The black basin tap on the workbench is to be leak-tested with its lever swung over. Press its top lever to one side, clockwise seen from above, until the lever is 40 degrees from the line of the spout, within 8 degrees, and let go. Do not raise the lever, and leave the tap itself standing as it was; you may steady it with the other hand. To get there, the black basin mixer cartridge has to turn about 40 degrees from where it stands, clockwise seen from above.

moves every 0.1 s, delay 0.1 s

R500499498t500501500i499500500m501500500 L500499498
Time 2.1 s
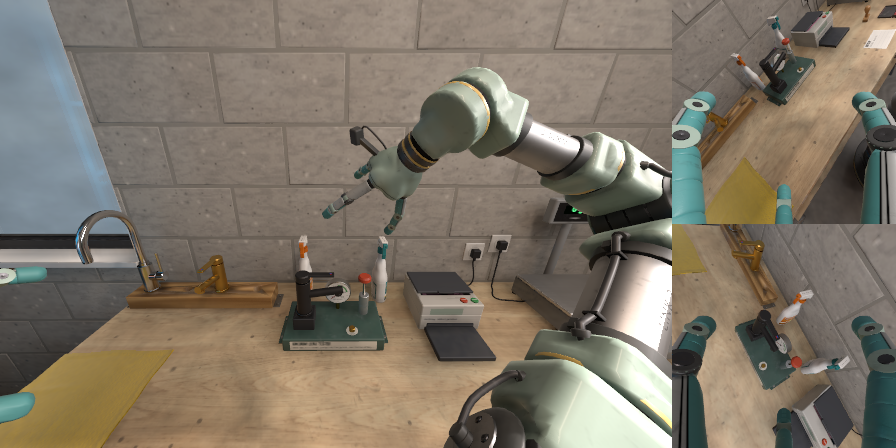C520 R509532368455567560579497562142t500418647i571541647m429541647e598523322 L415550294548553570584496446142t500582647i571459647m429459647e364567207

R497504503500499499500t500509500i492496500m508496500
R492513511499498497500t500512500i490494500m510494500
R484525522499497496500t500511500i491494500m509494500
R478536531498496494500t500508499i491495499m509495499 L500499499
R473543538498495494500t500506500i491495500m509495500
R471546541498495493500t500505500i491495500m509495500
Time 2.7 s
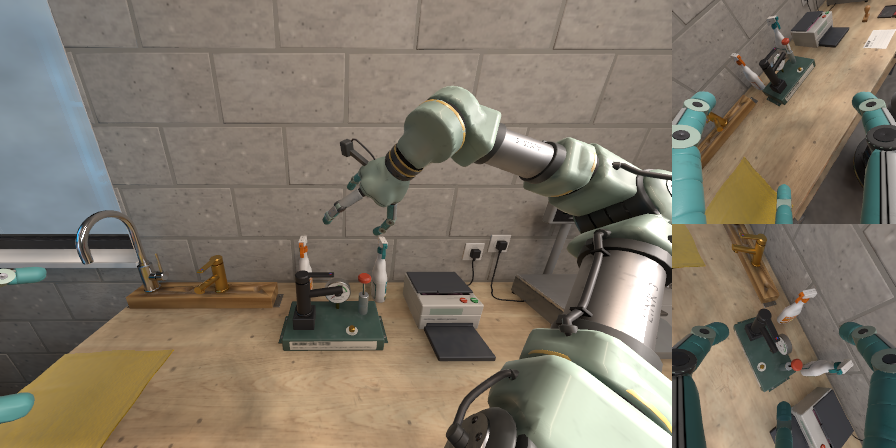C520 R505538374456569558577495564119t500432647i559534647m441534647e595523326 L415550294548553570584496446142t500582647i571459647m429459647e364567207

R470547542498494493500t500506500i490494500m510494500
R469547542498494493500t500507500i490494500m510494500
R469547542498494493500t500508500i491495500m509495500
R469547542499495494500t500508500i496498500m504498500
R470548541499495494500t500508500i497498500m503498500
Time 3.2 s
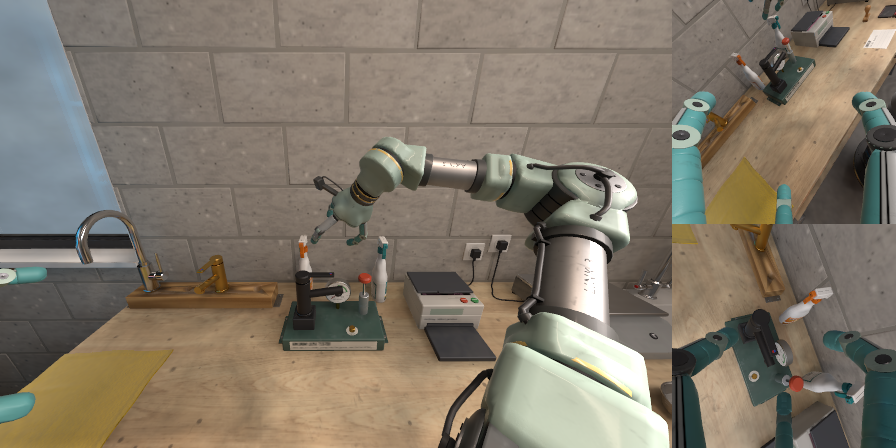C520 R494557390460575552571490570091t500442647i544526647m456526647e583521336 L415550294547553570584496446142t500582647i571459647m429459647e365567207

R470549540499495494500t500508500
R473548536498495494500t500505500i487492498m513492498e455506529
R476545531498495494500i499499500m501499500
R482538524499495495500t500501500m498501500
R487530517499496495500
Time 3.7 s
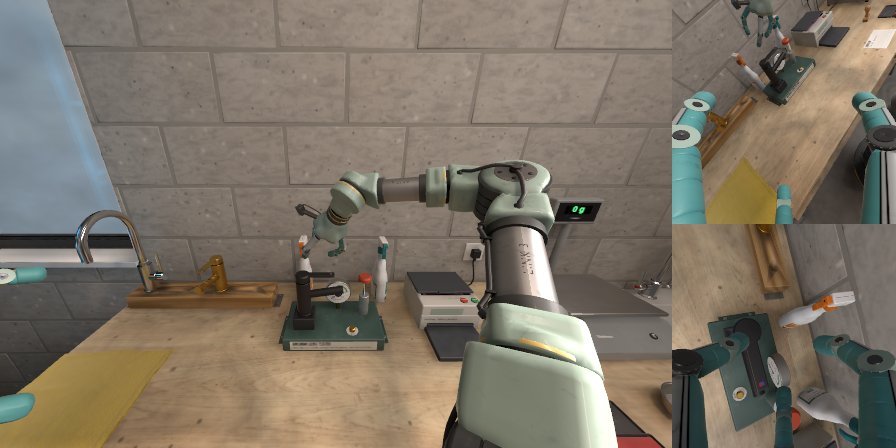C520 R483577406463580547565486575071t500452647i536520646m464520646e567521346 L415550294547553570584496446142t500582647i571459647m429459647e365567207

R492520510i503502500
R496510504500498498500
hold
hold
hold
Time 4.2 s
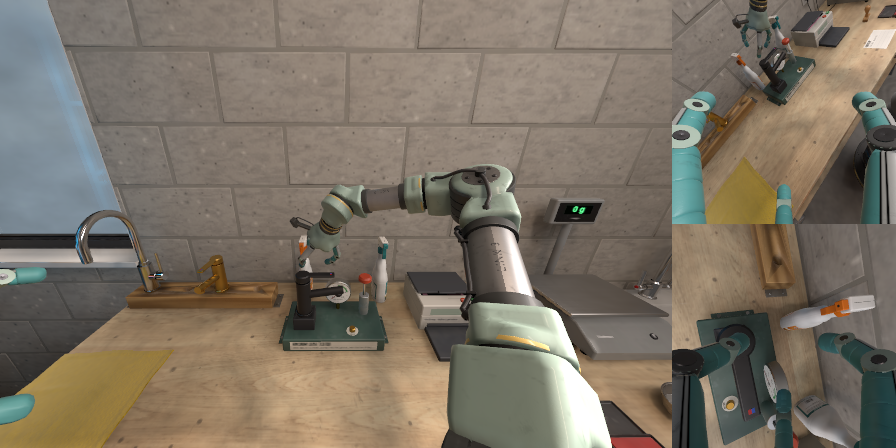C520 R479585411465582545561484577079t500452647i541524647m459524647e560523350 L415550294548553570584496446142t500582647i571459647m429459647e365567207

hold
R500499499
R500500498500501500500
R501506497500504500500
R503511495500507500500
R504516494500509500500
R503515494500511500500
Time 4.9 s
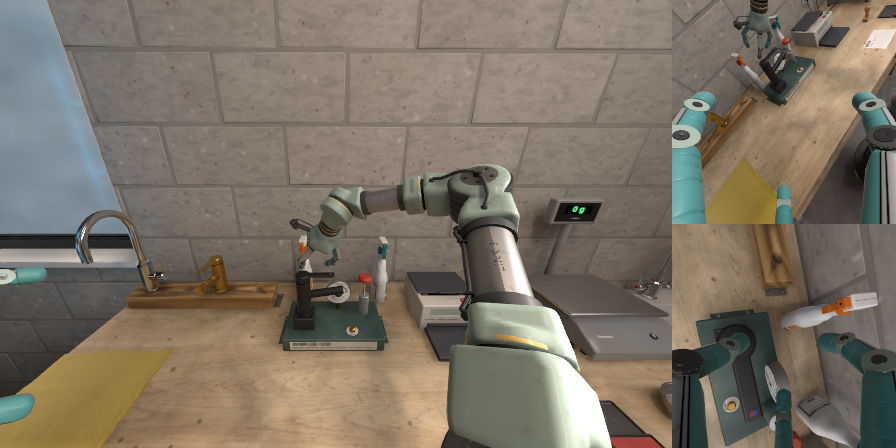C520 R479588411467583546565484575079t500452647i541524647m459524647e560523350 L415550294548553570584496446142t500582647i571459647m429459647e365567207

R503510494500513500500
R503505493500516500500
R504502491500520499500
R505502490500524499500
R505502489500526499500
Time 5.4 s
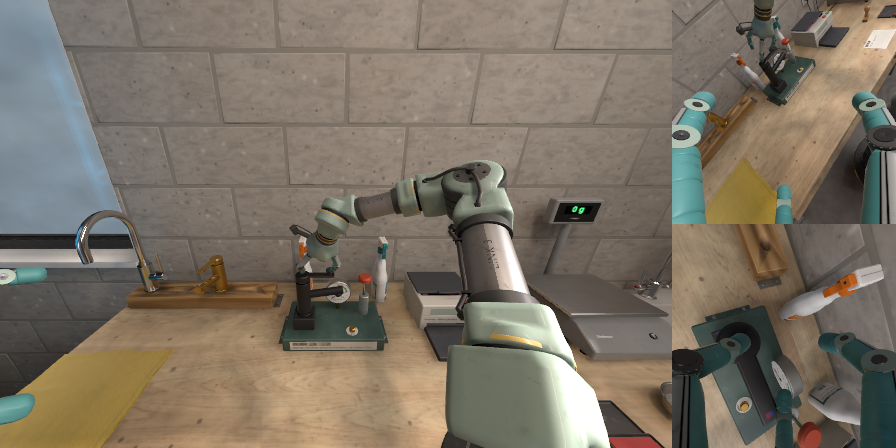C520 R480591409475582551576485563078t500453646i541524647m460525647e557521351 L415550294548553570584496446142t500582647i571459647m429459647e365567207

R504502489500527499500e472488500
R504502488500527499500t500498500m498498500
R503502488500528499500
R502502488500528499500m497498500
R501502488500527499500m497497500e466495502
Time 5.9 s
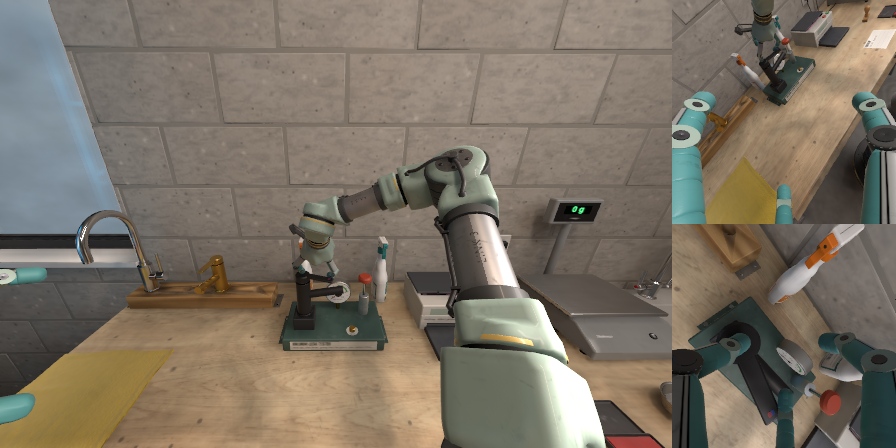C520 R482591406494583556593485533078t500453646i541524647m461525647e548516350 L415550294548553570584496446142t500582647i571459647m429459647e365567207

R501502489500524499500t500498501m496497500e472501504
R500502491500519499500e477503504
R500502493500513499500m496497500e483503503
R501502496e488502502
Rm496497500
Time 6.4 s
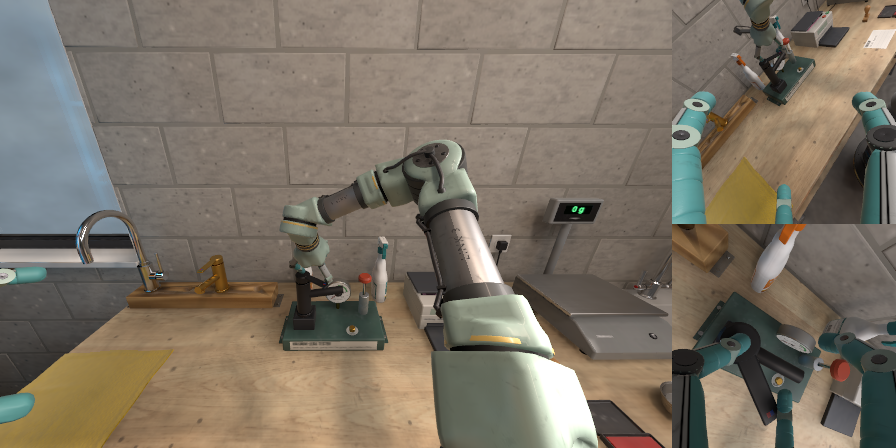C520 R483591402510582556599484504078t500453647i541524647m460524646e539514350 L415550294548553570584496446142t500582647i571459647m429459647e365567207

Rt500497500
hold
hold
R501493501499494499500t500492500i504502500m492500500
R502483502499488500500t500482500i511507500m483506500
R503467502500482500500t500471499i518511500m473512499
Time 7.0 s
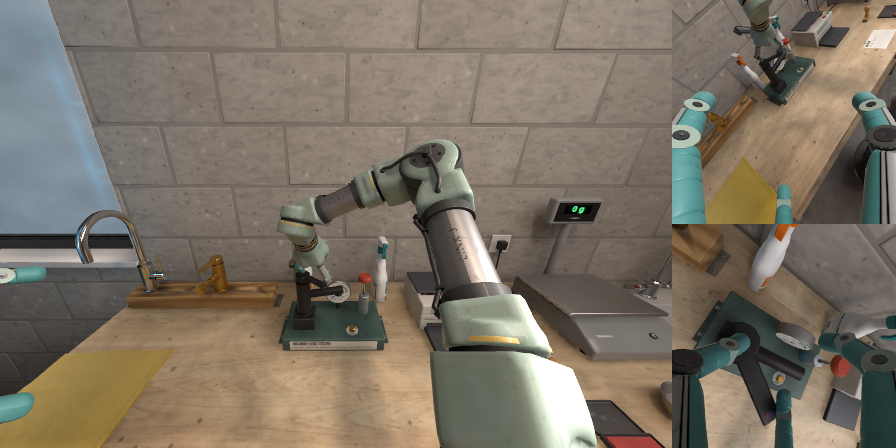C520 R483590402512582555599484503080t500452646i542524647m458523646e538514350 L415550294548553570584496446142t500582647i571459647m429459647e365567207

R505454499500480500500t500475499i522513500m476515499
R508445492501479500500t500485500i520511499m484513499
R511442485500479500500t500494501i513507499m494507500
R514445476500479500500t500495500e541489480
R516450470500480500500t500497500e543494481
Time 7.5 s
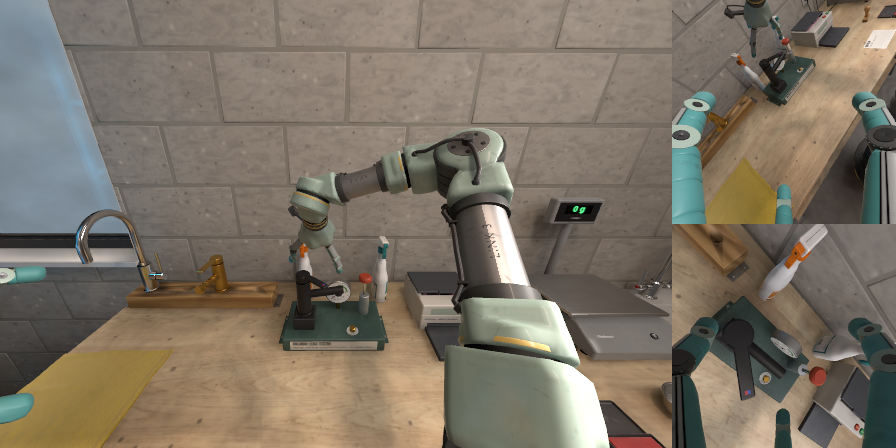C520 R484575401497583556595484528142t500420647i569540646m428541646e551509344 L416550294548553570584496446142t500582647i571459647m429459647e365567207

R516460469500480500500t500499500
R515470472500481500500
R510482481500486500500
R506490489
hold
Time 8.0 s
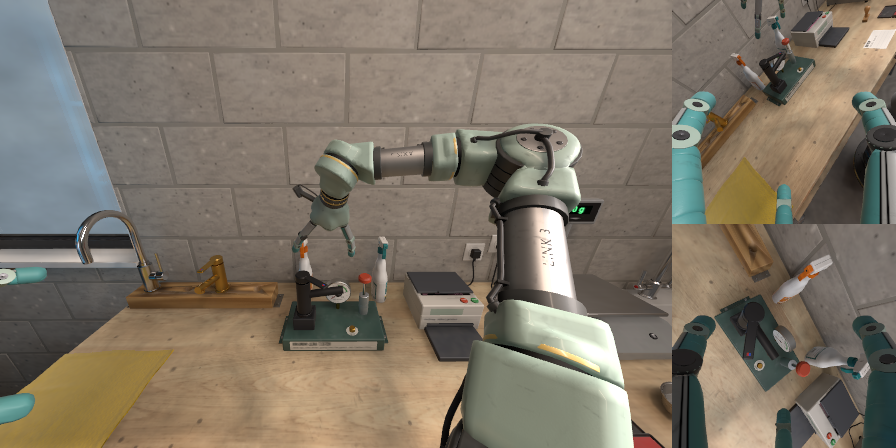C520 R489560391483583554584484551142t500418647i571541646m429541647e567509338 L415550294548553570584496446142t500582647i571459647m429459647e365567207

hold
hold
hold
hold
hold
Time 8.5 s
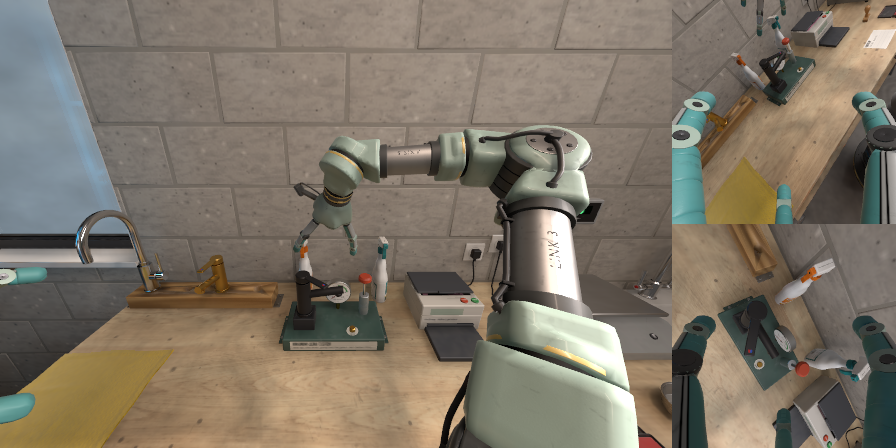C520 R490559390481583553583484554142t500418647i571541646m429541647e569509337 L415550294548553570584496446142t500582647i571459647m429459647e365567207

R501498497
R501497497
R501497497
hold
hold
hold
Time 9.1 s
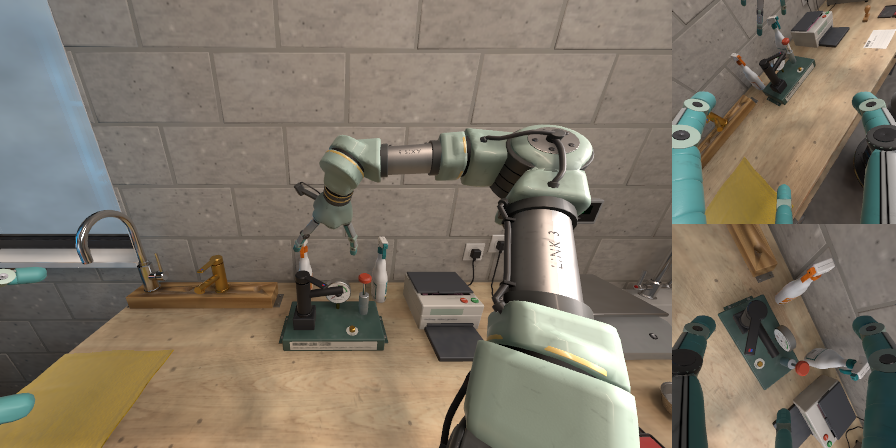C520 R490559390481583553583484554142t500418647i571541646m429541647e569509337 L415550294548553570584496446142t500582647i571459647m429459647e365567207

hold
hold
hold
hold
hold
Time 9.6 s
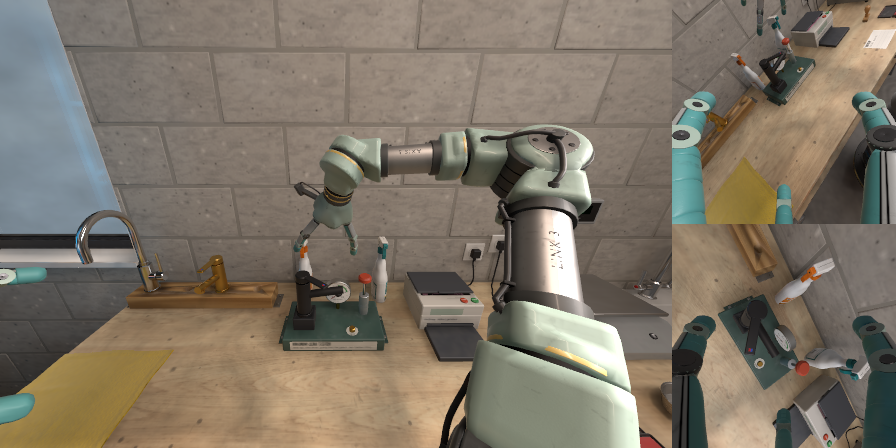C520 R490559390481583553583484554142t500418647i571541646m429541647e569509337 L415550294548553570584496446142t500582647i571459647m429459647e365567207

hold
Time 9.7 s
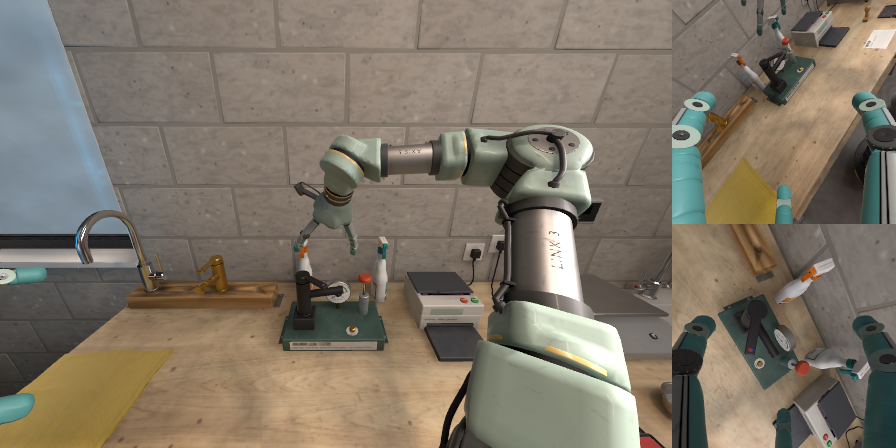C520 R490559390481583553583484554142t500418647i571541646m429541647e569509337 L415550294548553570584496446142t500582647i571459647m429459647e365567207

hold
hold
hold
hold
hold
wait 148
done
